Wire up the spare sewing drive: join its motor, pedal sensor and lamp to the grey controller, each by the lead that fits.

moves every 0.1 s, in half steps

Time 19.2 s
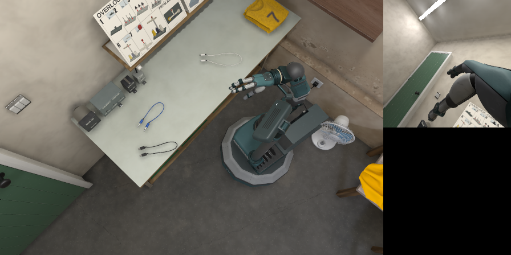C573 R541759365421554470446416492096t515488623i521606624m504606625e625839395

hold
R500498500
R500494500e500494500
R500486500e502486500
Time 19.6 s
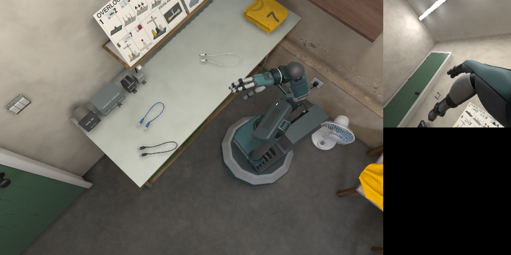C573 R541758365421554470446416492096t515488623i521606624m504606625e625838395

R500480500e502480500
R500474500e502474500
R500468500e502468500
R500462500e502462500
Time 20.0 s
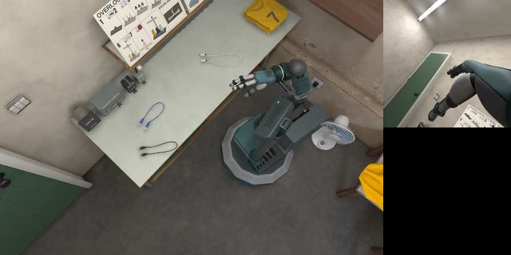C573 R541751365421554470446416492096t515488623i521606624m504606625e625832395

R500456500e496458500
R500452500e488456497
R500450500e482456495
R500454500e488458497
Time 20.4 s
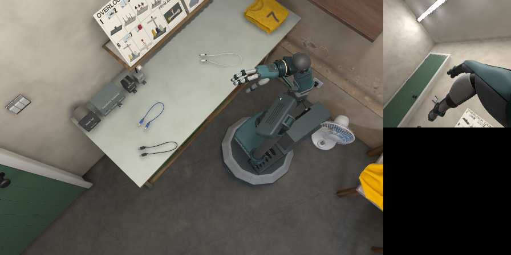C573 R541741365421554470446416492096t515488623i521606624m504606625e622823394

R500458500e498460500
R500460500e504460500
R500460500e506460502
R502456500e498458500
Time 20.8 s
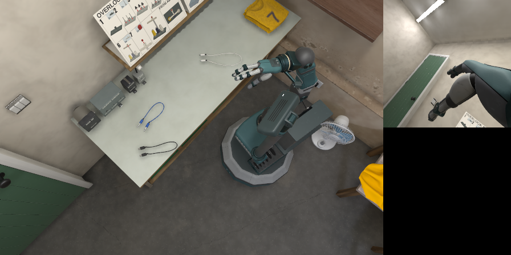C573 R541731365421554470446416492096t515488623i521606624m504606625e622814394

R500458500e500458500
R498460500e502460500
R502458500e498460500
R500458500e498460500
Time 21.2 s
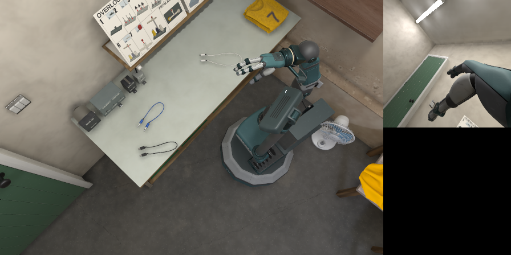C573 R541722365421554470446416492096t515488623i521606624m504606625e622804394

R498462500e504460500
R500462500e506460502
R502458500e500460500
R500458500e500460500
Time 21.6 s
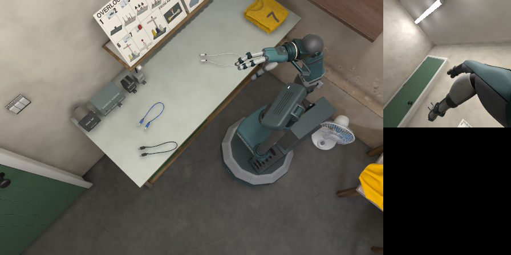C573 R541713365421554470446416492096t515488623i521606624m504606625e622795394

R500460500e504460500
R502458500e498458500
R500458500e498460500
R498460500e502460500
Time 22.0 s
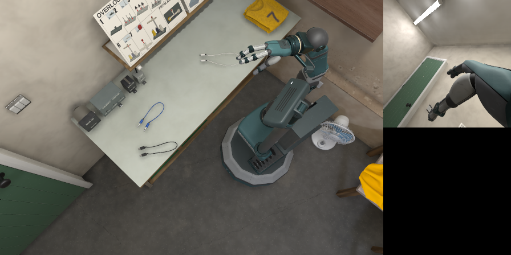C573 R541704365421554470446416492096t515488623i521606624m504606625e622786394

R500462500e506460502
R502458502e500460500
R500458500e500460500
R498458500e498458500
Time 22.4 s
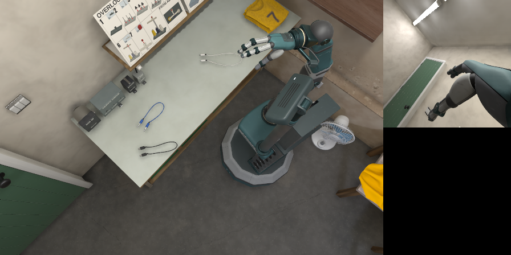C573 R541695365421554470446416492096t515488623i521606624m504606625e622777394

R500460500e504460500
R502460500e502460500
R502458500e496460500
R500460500e502460500
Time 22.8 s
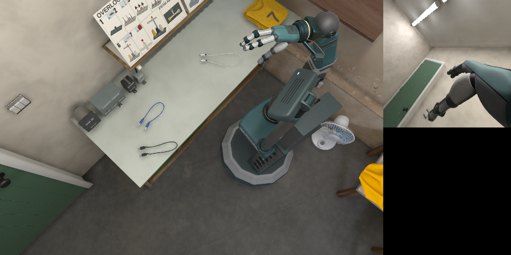C573 R541686365421554470446416492096t515488623i521606624m504606625e622768394

R498460500e500458500
R500458500e500460500
R500458500e500460500
R500458500e500458500
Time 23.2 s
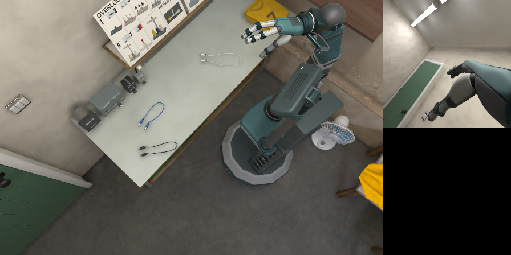C573 R541677365421554470446416492096t515488623i521606624m504606625e622759394

R502460500e502460500
R500460500e500460500
R500460500e502460500
R500460500e502460500
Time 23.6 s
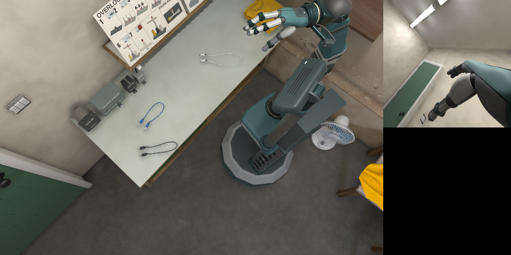C573 R541668365421554470446416492096t515488623i521606624m504606625e622750394

R500460500e502460500
R500464500e510462503
R500472500e521464508
R502478502e518472505
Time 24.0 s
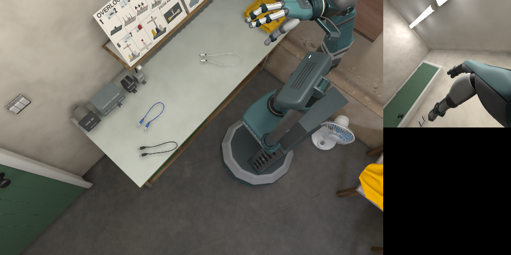C573 R541661365421554470446416492096t515488623i521606624m504606625e625742394

R502484502e506482502
R500490500e498492500
hold
hold
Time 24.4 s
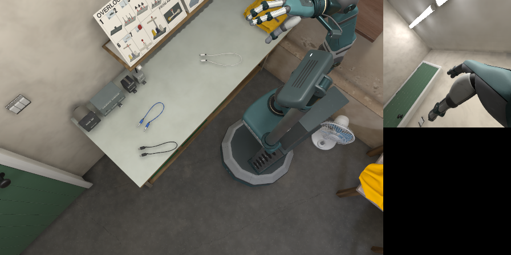C573 R541659365421554470446416492096t515488623i521606624m504606625e626739395

hold
B500500503
B500500510
B500500518
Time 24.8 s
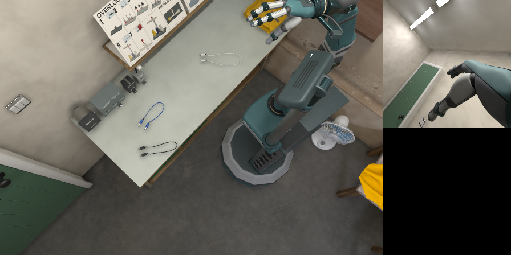C573 R542659363422554469446416491096t515488623i521606624m504606625e625739395

B500500526
B500500534
B500500541
R500500498 B500500548
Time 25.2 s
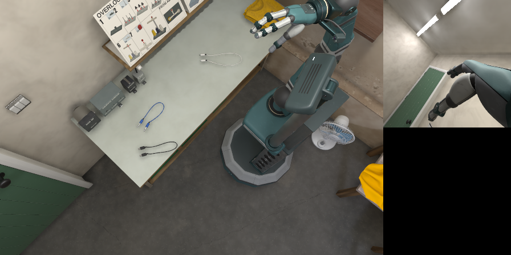C573 R544659355426554460447416485096t515488623i521606624m504606625e623739395

B500500554
B500500560
B500500565
B500500570
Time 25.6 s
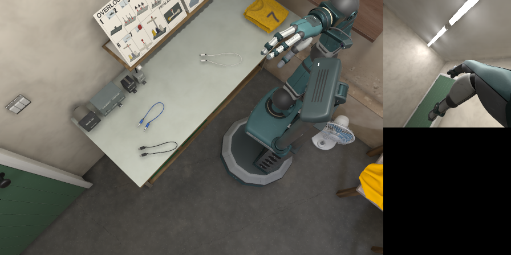C573 R549659341435554447451416475096t515488623i521606624m504606625e620739396

R500498500500500500500 B500500574
B500500577
B500500579
B500500581
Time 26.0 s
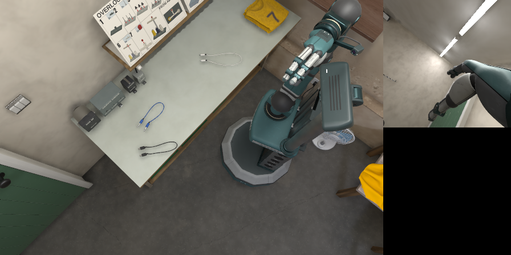C573 R560659326449554433458416464096t515488623i521606624m504606625e615739396

R502500500 B500500582
B500500582
R500500500 B500500581
B500500580
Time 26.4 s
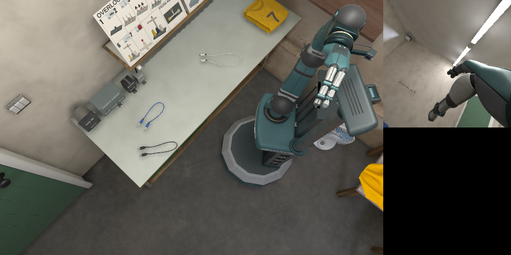C573 R575659313467554422469416455096t515488623i521606624m504606625e611739395

B500500577
B500500574
B500500570
B500500565
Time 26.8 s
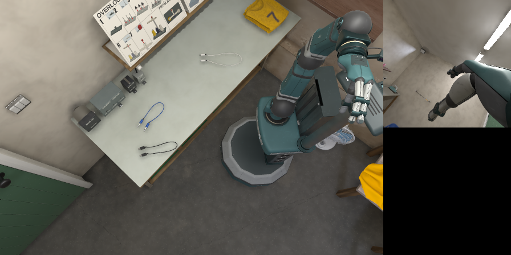C573 R590659305485554417480416449096t515488623i521606624m504606625e607739393

B500500560
B500500554
B500500547
B500500540
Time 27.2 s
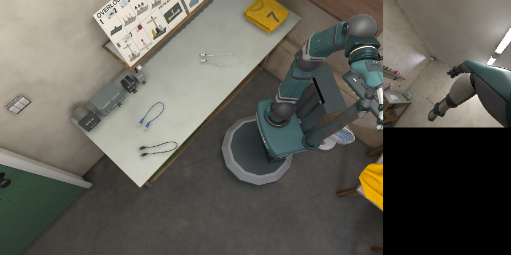C573 R602659302499554416488416446096t515488623i521606624m504606625e605739391

B500500533
B500500526
B500500518
R498500502 B500500510
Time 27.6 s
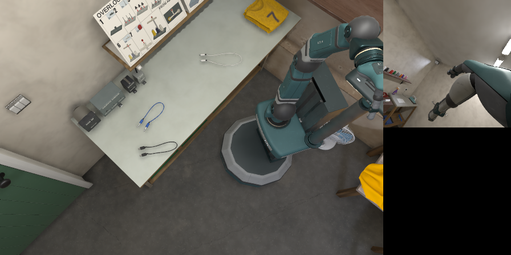C573 R607659301505554416492416446096t515488623i521606624m504606625e604739390

B502500505
B510500509
B523500520
B535501532
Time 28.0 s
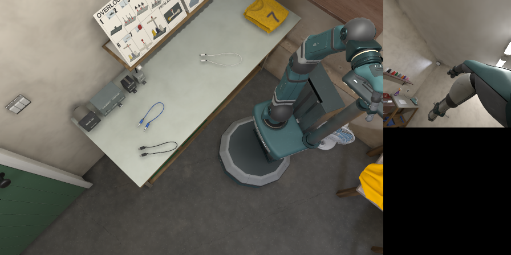C573 R605659299508554416494416446096t515488623i521606624m504606625e599739388

R492500495 B545502543
B553502550
B559503554
B562503559
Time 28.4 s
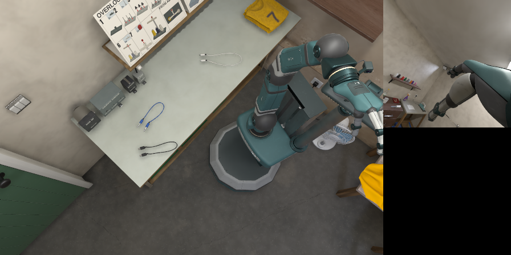C573 R595659288522554419503416445096t515488623i521606624m504606625e576739376

B563503559
B561503557
B557503553
B550503547
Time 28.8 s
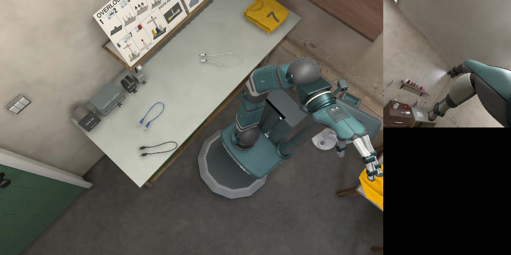C573 R586659275535554424512416446096t515488623i521606624m504606625e552739359

B541502537
B530501526
B518501515
hold
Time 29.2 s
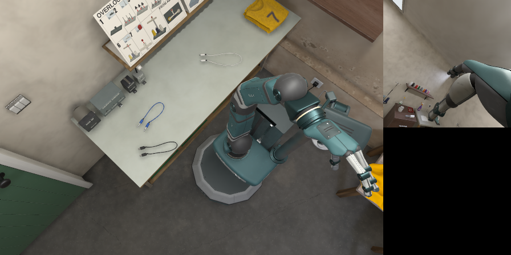C573 R583659269541554426516416447096t515488623i521606624m504606625e541739348

hold
hold
R498500500
hold
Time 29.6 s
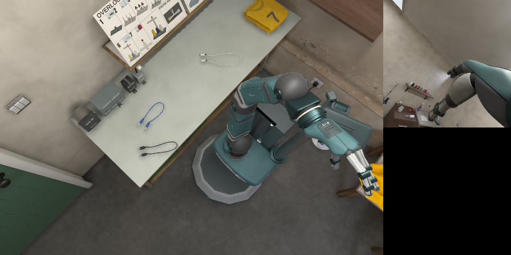C573 R583659269540554426516416447096t515488623i521606624m504606625e541739348

hold
B500500500
Rm500497500
Ri498500500m500480498
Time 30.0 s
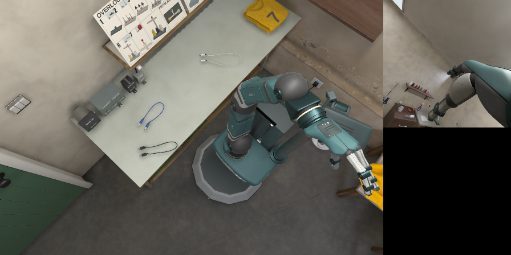C573 R583659269540554426516416447096t515488623i521606624m504604625e541739348

Ri496500500m500453483
Ri495500500m502444459
Rm502460454
Ri498500500m502483466
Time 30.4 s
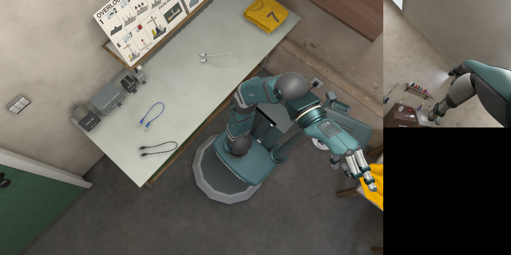C573 R583659269540554426516416447072t515488623i516604624m506545583e541739348

hold
hold
R482502499502508500500t500502501i499498501
R460506497506516502500t500512501i499489501
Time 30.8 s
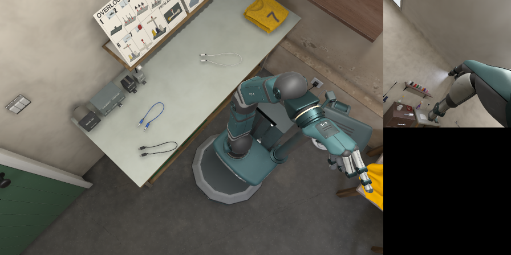C573 R580660269538555425514417446070t515489623i515604624m506543575e542739348

R430510495510530503500i500489501
R403514489514542503500t500512501i500486497
R377522487518556503500t500508499i500488489
R357528487520564502500i501486483
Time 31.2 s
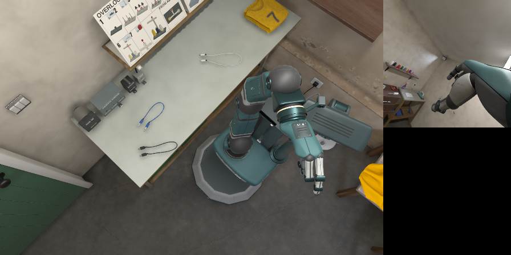C573 R557664267511564424495424435046t515503625i515584619m506543575e547739348

R350534489522566500500t500506494i501489486
R348538490522566498500t500510486i501490492
R346544490522562496500t501511483i501490498
R348550494521558494500t501510487i501495500
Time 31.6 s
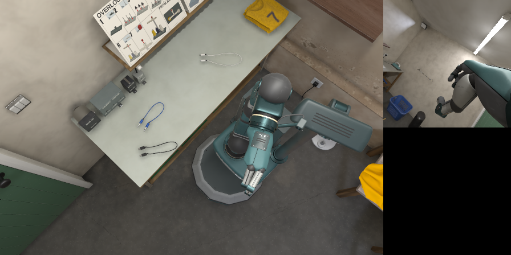C573 R529672265483574435466434433030t516513613i517572608m506543575e552738342

R350558501521552492500t501510493i501496500
R353562505519548489500t501510498i500498500
R357570507517544489500t500501500i501495499m500500499
R361578513515538489500t500499500i500499500
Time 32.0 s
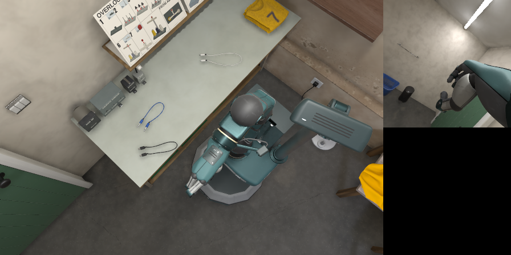C573 R494688266471585456436449443018t517523607i518567607m506543574e553738338

R368584520515536487500t500501500
R374590523513532485500t500504500
R380600525513528487500t500501500i500499500
R385606531511526487500t500505498i501494498m500500498
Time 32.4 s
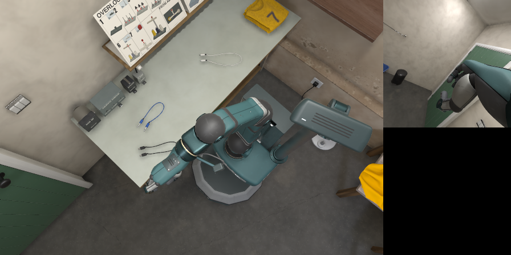C573 R468709270473592471419462455016t517524607i517567608m506543574e553738337

R397610538509524487500t501502500i500501500m500500501
R404616543509522487500t500501500i499502500
R412622547509522487500
R420626552507520488500
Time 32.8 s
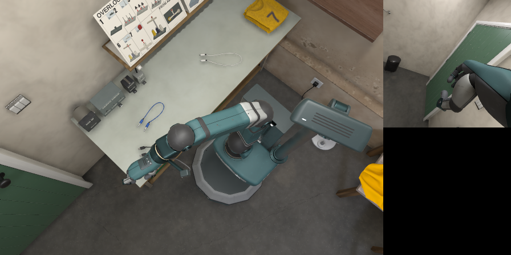C573 R449735279479596481409473468015t517526606i517568607m506543575e554738336

R429628557505520488500
R439628560505520488500
R445630564505520488500
R451632568503520490500
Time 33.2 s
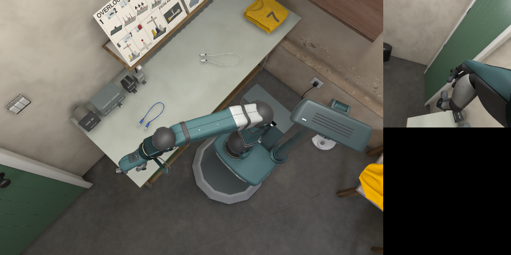C573 R437763291485598486403483481015t517526606i517568607m506543575e554738335

R460634573503520492500
R466632576503518492500
R472632580503520492500
R476630584503520492500
